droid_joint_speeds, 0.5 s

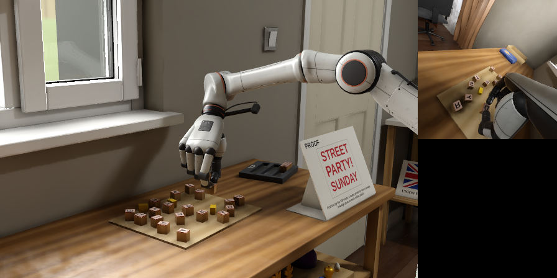R joints 11 51 54 2 106 -144, 720 0 805, -1 -1 -100, -9 100 0, 6, tips 24 47 155, 26 86 156, 9 62 94, -14 58 84, -30 58 76. Torso joints 349. Base. Camera 179 1162 1218, 42 -88 -21, -90 -43 1

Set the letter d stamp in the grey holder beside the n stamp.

[0.03, -0.05, 0.06, 0.03, -0.04, 0.05, 1.00, 0.000, 0.000, 0.000, 0.000, 0.000, 0.000, 0.000, 0.005, -0.006, 0.001, 0.004, -0.005, -0.001, 0.002, -0.004, 0.000, 0.000, 0.000, 0.000]
